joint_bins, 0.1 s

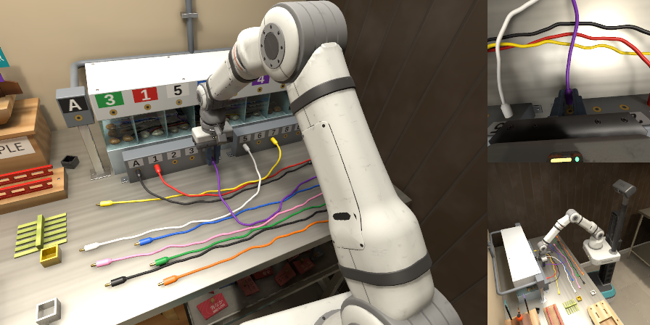R joints -13 43 90 0 47 3, 644 132 50, 1 0 -100, -16 99 0, 13. Torso joints 508. Base. Camera -1 259 615, 71 -25 -65, -28 -96 7

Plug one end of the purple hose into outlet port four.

128 129 126 128 129 128 0 128 128 128 128
